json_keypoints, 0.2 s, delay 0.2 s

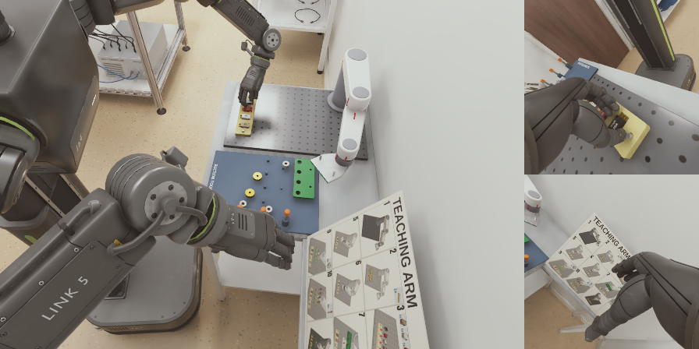R 443 -301 355, 0 0 -100, 100 0 0, 81, tips 13 -10 103, 18 89 104, 3 90 105, -11 90 102, -24 88 86. L 453 354 37, -5 -4 -100, 49 87 -6, 26, tips 12 -19 104, 20 -58 105, 5 -59 105, -8 -34 55, -18 -33 50. Base. Camera 439 -487 807, 5 57 -82, 100 -5 2
{"right": {"points": [443.0, -301.0, 475.0, 392.6, -300.7, 355.1, 493.2, -300.9, 355.0], "thumb": [12.6, -10.4, 103.3], "index": [17.7, 89.0, 104.3], "middle": [3.3, 89.6, 105.3], "ring": [-10.5, 89.9, 102.2], "little": [-23.7, 87.8, 85.8]}, "left": {"points": [458.4, 358.6, 157.1, 464.1, 374.3, 36.0, 441.2, 334.1, 38.6], "thumb": [11.6, -19.3, 104.1], "index": [20.2, -57.7, 105.2], "middle": [5.4, -58.6, 104.9], "ring": [-8.0, -34.0, 55.3], "little": [-18.3, -33.1, 49.9]}, "base": [0.0, 0.0, 0.000]}

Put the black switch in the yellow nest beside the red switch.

{"right": {"points": [443.0, -299.7, 475.4, 392.5, -299.5, 355.4, 493.1, -299.6, 355.3], "thumb": [12.5, -10.3, 103.3]}, "left": {"points": [463.6, 342.6, 180.5, 475.6, 368.0, 60.5, 451.5, 316.9, 60.6], "thumb": [13.9, -11.0, 104.7], "index": [20.2, -62.7, 105.2], "middle": [5.4, -62.6, 104.9], "ring": [-8.0, -34.0, 54.8], "little": [-18.1, -33.1, 49.3]}, "base": [0.0, 0.1, 0.000]}
